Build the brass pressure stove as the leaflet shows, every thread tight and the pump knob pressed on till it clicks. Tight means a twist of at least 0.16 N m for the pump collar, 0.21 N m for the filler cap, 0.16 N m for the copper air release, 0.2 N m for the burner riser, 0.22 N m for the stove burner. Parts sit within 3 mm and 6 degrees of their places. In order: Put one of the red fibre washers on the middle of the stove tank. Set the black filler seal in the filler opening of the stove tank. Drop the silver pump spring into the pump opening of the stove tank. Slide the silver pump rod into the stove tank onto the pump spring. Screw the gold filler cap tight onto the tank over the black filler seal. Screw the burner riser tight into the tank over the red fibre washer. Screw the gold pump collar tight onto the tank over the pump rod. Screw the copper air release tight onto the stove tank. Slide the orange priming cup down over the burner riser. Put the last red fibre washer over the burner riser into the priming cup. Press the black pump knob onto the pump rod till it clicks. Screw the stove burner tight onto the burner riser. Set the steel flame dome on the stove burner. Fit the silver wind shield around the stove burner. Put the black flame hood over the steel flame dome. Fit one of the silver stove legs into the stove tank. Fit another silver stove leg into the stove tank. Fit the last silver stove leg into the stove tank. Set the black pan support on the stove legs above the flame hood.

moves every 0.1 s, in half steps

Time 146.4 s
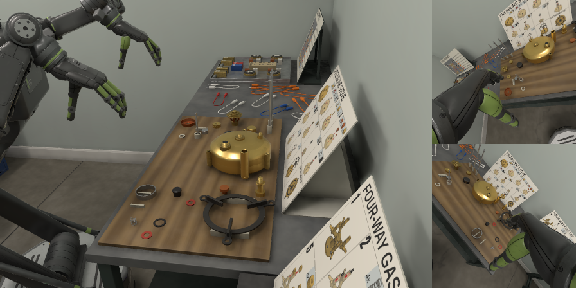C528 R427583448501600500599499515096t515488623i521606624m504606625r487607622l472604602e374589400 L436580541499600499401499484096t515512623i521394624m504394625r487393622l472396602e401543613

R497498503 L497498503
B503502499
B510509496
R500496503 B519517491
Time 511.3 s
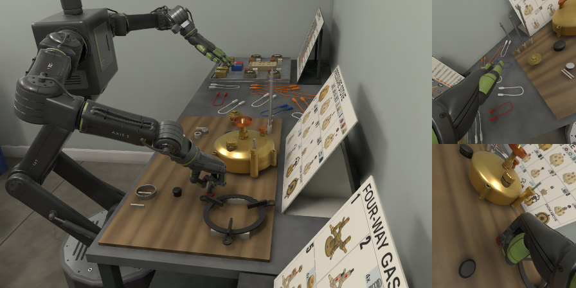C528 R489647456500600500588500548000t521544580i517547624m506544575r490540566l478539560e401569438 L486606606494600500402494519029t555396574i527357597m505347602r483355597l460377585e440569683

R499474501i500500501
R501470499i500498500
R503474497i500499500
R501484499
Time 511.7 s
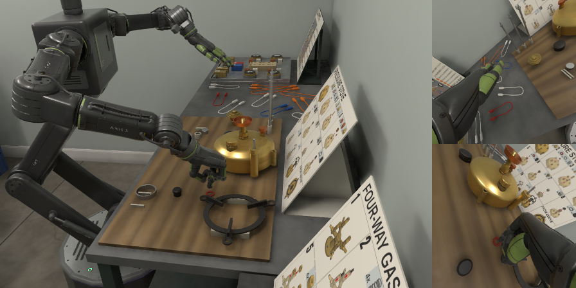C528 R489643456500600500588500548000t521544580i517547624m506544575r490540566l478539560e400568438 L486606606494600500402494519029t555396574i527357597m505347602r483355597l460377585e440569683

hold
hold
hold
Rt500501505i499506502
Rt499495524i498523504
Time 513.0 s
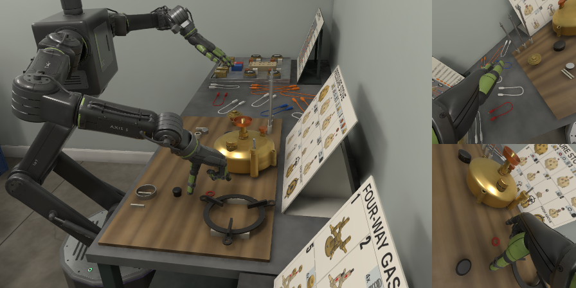C528 R489642456500600500588500548071t515488623i515605624m506544575r490540566l478538560e400568438 L486606606494600500402494519029t555396574i527357597m505347602r483355597l460377585e440569683

Rt500511501i500488501
Rt500514500i500488501
Rt500511496i500492498
Rt500512489i500490488
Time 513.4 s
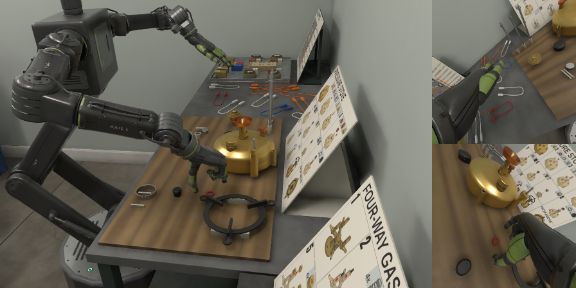C528 R489642456500600500588500548049t515504623i515591625m506544575r490540566l478538560e400568438 L486606606494600500402494519029t555396574i527357597m505347602r483355597l460377585e440569683

Rt501512484i501488482
Rt501510487i501490485
Rt500507494i500494495
Rt500504498i500498502m500500499r500500499l501501499
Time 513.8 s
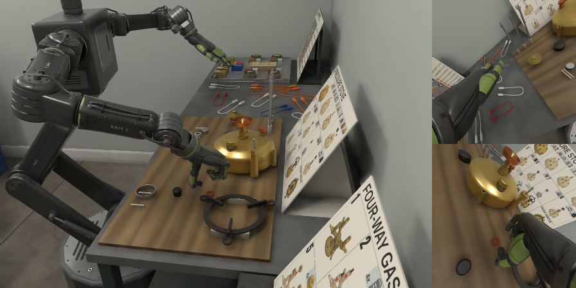C528 R489642456500600500588500548028t516517608i516576608m506544575r490540566l478538560e400568438 L486606606494600500402494519029t555396574i527357597m505347602r483355597l460377585e440569683

Rt500504498i500496499r501500500l501501500
Rt501505498i501495497r500500499l500500499
Rt501510497i502490495m500500497r500500497l500500498
R499498501t500499500i500498499m500499500r499500500l500499500
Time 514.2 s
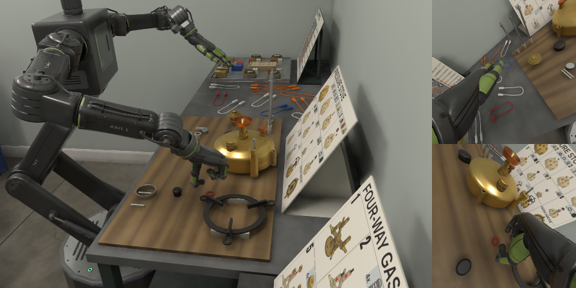C528 R489642456500600500588500548015t517526605i517568606m506544572r490540564l479539558e400568438 L486606606494600500402494519029t555396574i527357597m505347602r483355597l460377585e440569683

R499502501t500502499i500496499m500500499r500500499l500500499
R499506504t500496501i499505502m500500502r500500502l500500501
R499508504
R500508503t500497501
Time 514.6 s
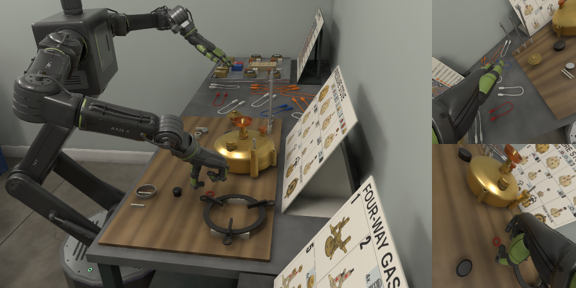C528 R489643456500600500588500548020t517523606i517571607m506544574r490540565l478539559e400568438 L486606606494600500402494519029t555396574i527357597m505347602r483355597l460377585e440569683

R500508503501500499500i500501500
R500508503
R499508501
R499510501
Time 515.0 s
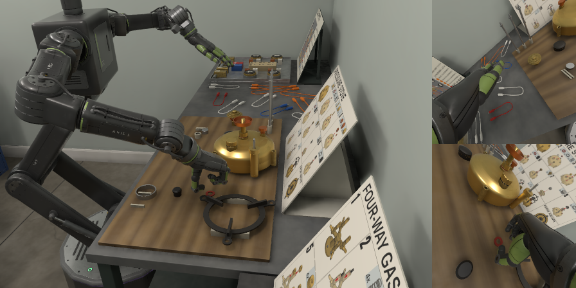C528 R490646456501600501588499548022t517522606i517572607m506544574r490540566l478539559e401569438 L486606606494600500402494519029t555396574i527357597m505347602r483355597l460377585e440569683

R499510501
R497508503
R497508503
R497508503
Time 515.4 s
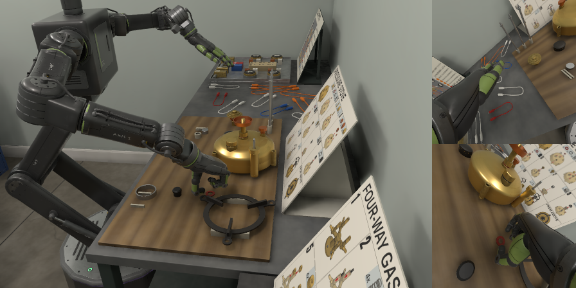C528 R489649456501600501588499548022t517522606i517572607m506544574r490540566l478539559e402570439 L486606606494600500402494519029t555396574i527357597m505347602r483355597l460377585e440569683

R499508501
R499508501
R499508501
R499508501
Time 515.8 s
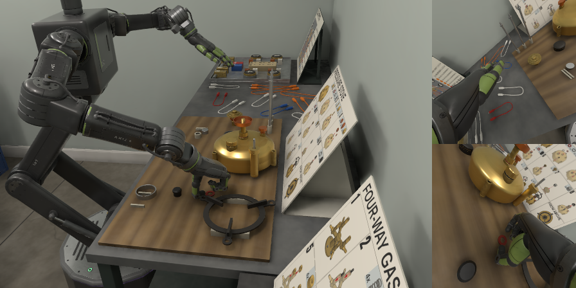C528 R490651456501600501588499548022t517522606i517572607m506544574r490540566l478539559e402571439 L486606606494600500402494519029t555396574i527357597m505347602r483355597l460377585e440569683

R499508501
R499506501
R499496501
hold
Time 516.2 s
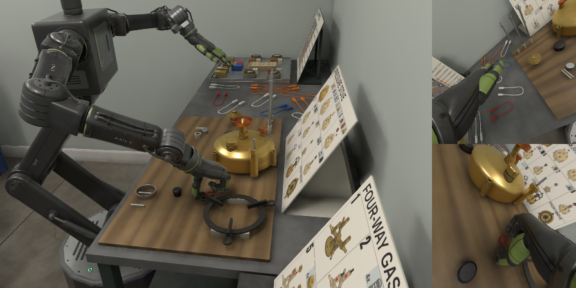C528 R490651456501600500588499548022t517521606i517572607m506544574r490540566l478539559e403571439 L486606606494600500402494519029t555396574i527357597m505347602r483355597l460377585e440569683

R499498501
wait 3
Rt500502500i500498501
Rt500505500i500496501
Ri500495500
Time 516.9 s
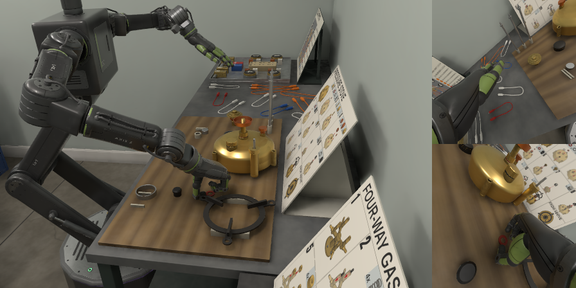C528 R490651456501600501588499548019t517523606i517571608m506544574r490540566l478539559e403571439 L486606606494600500402494519029t555396574i527357597m505347602r483355597l460377585e440569683

R496500502t501503500i501495500
Rt501502500i501495500
R497500500i500495500
Rt499497500i500495500
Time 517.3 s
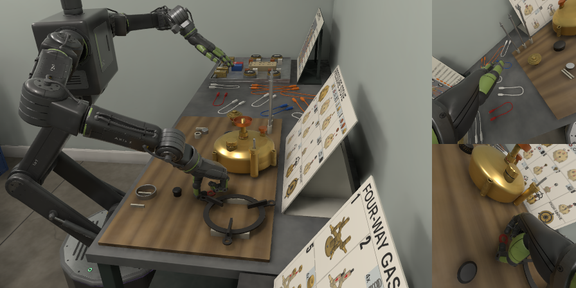C528 R490652456501600501588499548012t518527606i518565607m506544574r490540566l478539559e403571439 L486606606494600500402494519029t555396574i527357597m505347602r483355597l460377585e440569683

Rt499496500i500495500
hold
Ri501496500
Ri500496500
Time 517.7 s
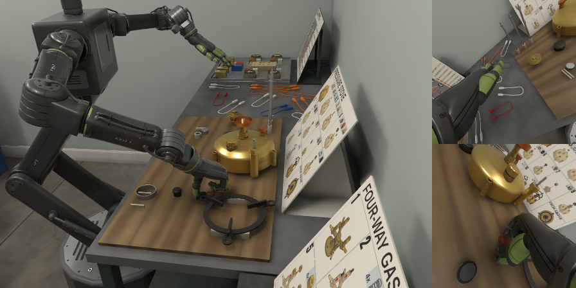C528 R490652456501600501588499548014t517524606i518561607m506544574r490540566l478539559e403571439 L486606606494600500402494519029t555396574i527357597m505347602r483355597l460377585e440569683

Ri500496500
Rt500501500i500499500
R499498501t500504499i500498499m500500498r500500498l501500499
R499492501t501506498i501497498m500500497r500500497l501501497
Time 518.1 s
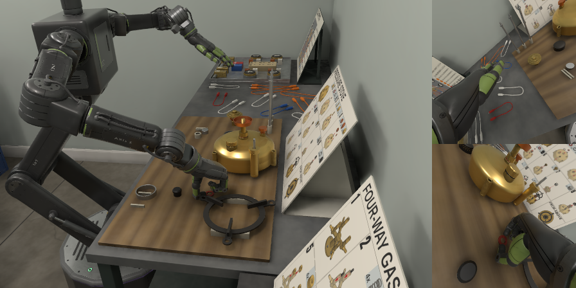C528 R489651456501600500588499548013t517524607i518561608m506544573r490540565l479539559e403571439 L486606606494600500402494519029t555396574i527357597m505347602r483355597l460377585e440569683

R499484501m500500497r500500497
R499470501t500503498m500500497r500500497l501500497
R499456504m500500497r500500497l501500498
R502436510500502500500m500500497l500500498
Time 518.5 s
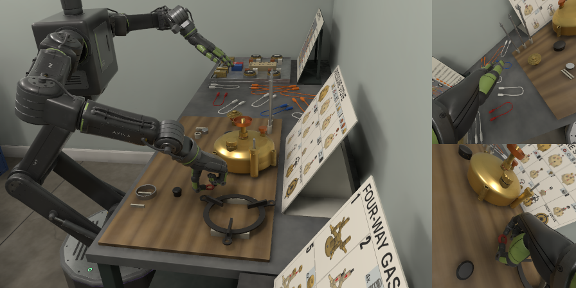C528 R490646456501600500588499548012t518526606i518562608m506544569r490540561l479539555e401569439 L486606606494600500402494519029t555396574i527357597m505347602r483355597l460377585e440569683

R507420517500504500500m500500497r500500497l500500498
R517410529500508500500
R525412541500510500500m500500497r500501497l500501498
R534418557500512500500
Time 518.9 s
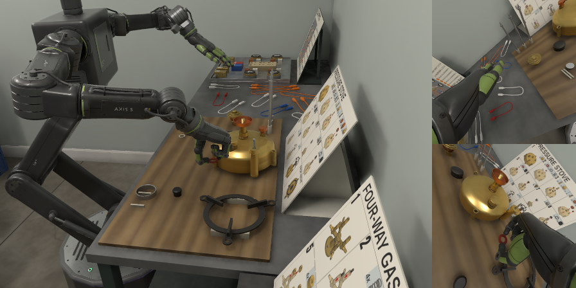C528 R494627463501600500591499542012t518526606i518562608m506544565r490541558l478540553e400566438 L486606606494600500402494519029t555396574i527357597m505347602r483355597l460377585e440569683

R541428568500514500500m500500497l500501498
R547442577500518500500
R550452582500520500500m500501498r500501499l500501499
R550462588500520500500e571502523
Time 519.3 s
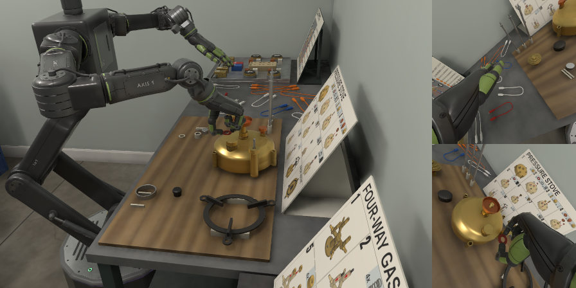C528 R503616478501600500595499532012t518526606i518562608m506544563r490541557l478541551e411567441 L486606606494600500402494519029t555396574i527357597m505347602r483355597l460377585e440569683

R549470589500520500500t499500500m500501500r500502499e580496531
R546478584500518500500t499499499i500496498m500500502r500501501l501500501
R541484574499516499500m500499503r500500502l501499502
R532494555499512499500m500499504r500499503l501499503
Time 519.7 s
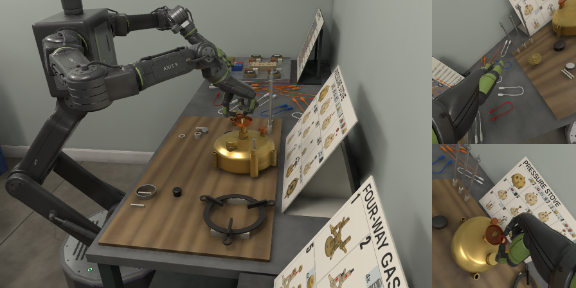C528 R513612495501600500598499519013t517524606i518561607m506544564r490542557l479541552e427567448 L486606606494600500402494519029t555396574i527357597m505347602r483355597l460377585e441569683

R518502534500508500500
R507508517
R500514506
R499510501
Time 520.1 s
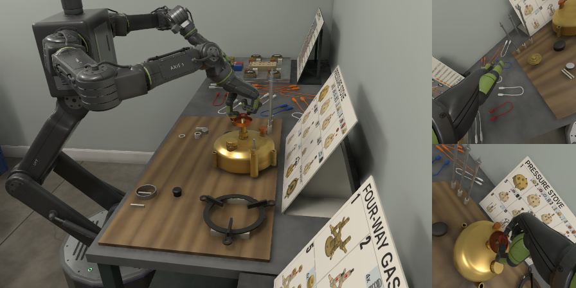C528 R516614500500600500599500515013t517524606i518561607m506544567r490542559l479541554e431568451 L486606606494600500402494519029t555396574i527357597m505347602r483355597l460377585e440569683

hold
hold
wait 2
R496500502
R496502502
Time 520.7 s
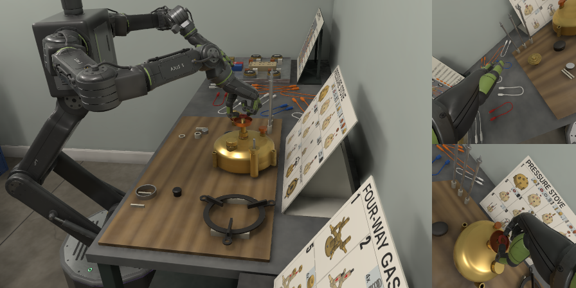C528 R516615500500600500599500515013t517524606i518561607m506544567r490542559l479541554e431569451 L486606606494600500402494519029t555396574i527357597m505347602r483355597l460377585e440569683

R499506501
R499506501
R499506501
R499506501
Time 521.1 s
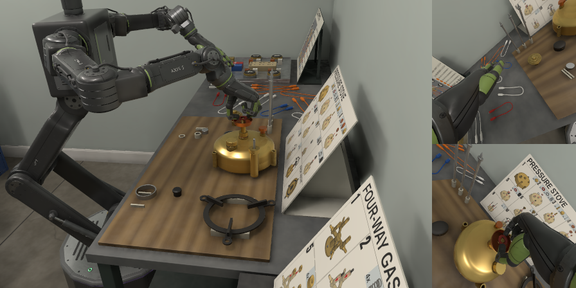C528 R516616500500600500599500515013t517524606i518561607m506544567r490542559l479541554e431569451 L486606606494600500402494519029t555396574i527357597m505347602r483355597l460377585e440569683

R499506501
R499506501
R497506500
hold
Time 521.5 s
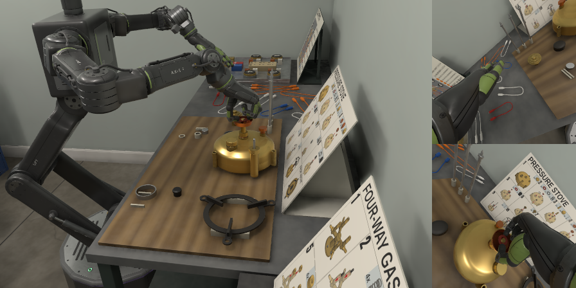C528 R516618500501600500599499515013t517524606i518561607m506544567r490542559l479541554e431570451 L486606606494600500402494519029t555396574i527357597m505347602r483355597l460377585e440569683

hold
Ri500498499r500500501
Ri500499500r500500501
Rt500498500i500502500r500500499
Rt500496500i500504500r500500499
Rt499495500i499505500
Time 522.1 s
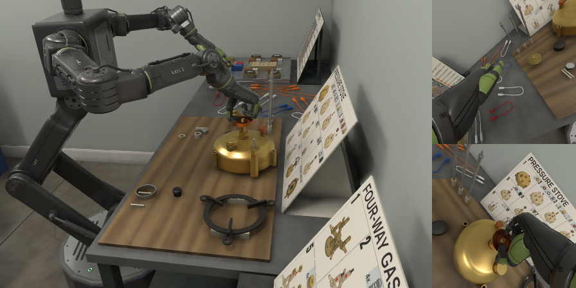C528 R516618500501600500599499515015t517523606i518562607m506544567r490542559l479541554e431570451 L486606606494600500402494519029t555396574i527357597m505347602r483355597l460377585e440569683

hold
Rt499497501i499503501
Rt501497501i500503501
R497498500i499503501
R497484500t500497500
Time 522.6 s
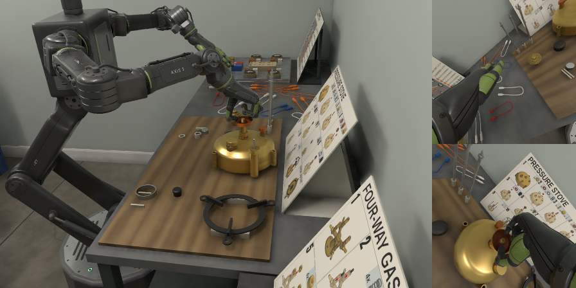C528 R516617500501600500599499515020t516520606i518565606m506544567r491542559l479541554e431570451 L486606606494600500402494519029t555396574i527357597m505347602r483355597l460377585e440569683

R491470495500502500500t500498500
R470468479499510499500t500501500i499505500m500500501r500500501l500500501
R448474459499516499500t501505500i500504500m500500504r500500502l500499502
R430484443500520500500t500505500m500500505r499500503l500499504
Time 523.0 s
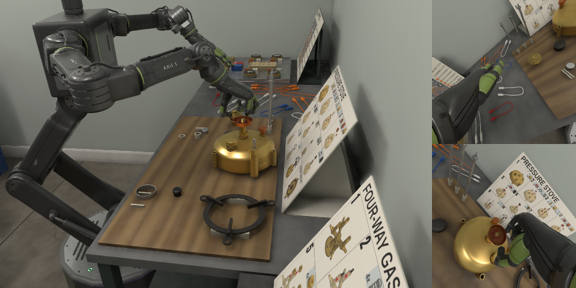C528 R511612496501600499600499509023t517519606i517571607m506544569r491542560l479540555e425568447 L486606606494600500402494519029t555396574i527357597m505347602r483355597l460377585e440569683

R421494435501522501500m500500505r499500503l500499504
R418502432500524500500
R420506434500524500500m500500502r500500502
R421512435500524500500
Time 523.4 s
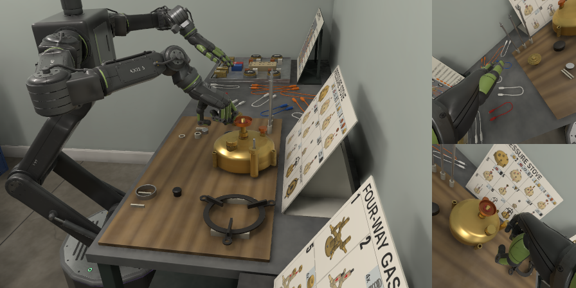C528 R496612483501600500600499494020t517523606i517571607m506544573r490542564l478539559e406566439 L486606606494600500402494519029t555396574i527357597m505347602r483355597l460377585e440569683

R422518434500522500500
R423524436500522503500r500499501
R423532439500522503500
R427544440500522500500r500499501
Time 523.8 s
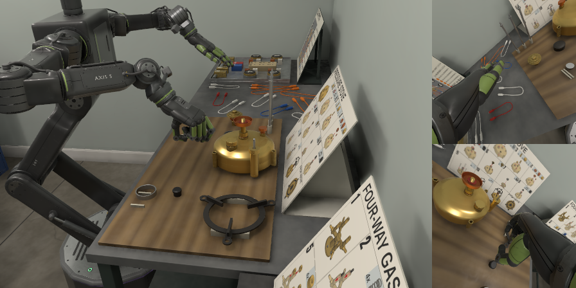C528 R478618467501600500597499474020t517523606i517571607m506544574r490541565l478539559e386561437 L486606606494600500402494519029t555396574i527357597m505347602r483355597l460377585e440569683

R435552447500520500500
R450560463500514500500
R467560476499508501500
R485548490499504501500
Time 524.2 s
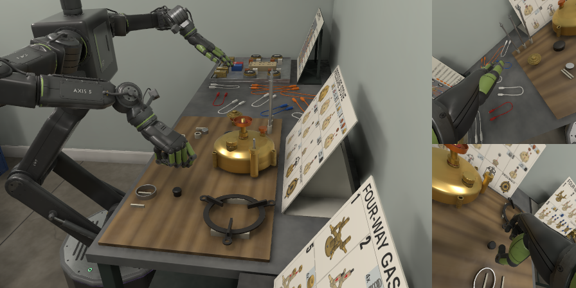C528 R467629459501600500593499464020t517523606i517571607m506544574r490540566l478539559e377558438 L486606606494600500402494519029t555396574i527357597m505347602r483355597l460377585e440569683

R494534498
R499524501
R499516501
hold
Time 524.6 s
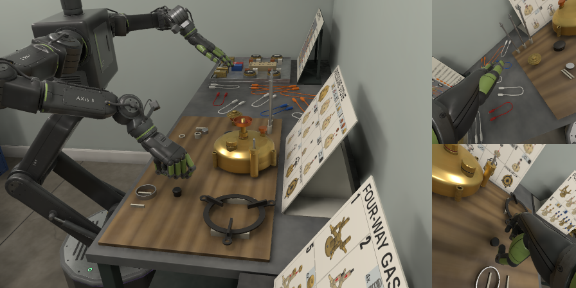C528 R466637457500600500593500463020t517523606i517571607m506544574r490540566l478539559e379559437 L486606606494600500402494519029t555396574i527357597m505347602r483355597l460377585e441569683

hold
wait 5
Ri499500501
R500498503t501497506i499505508m500500507
Rt502486515i501517516m499505525
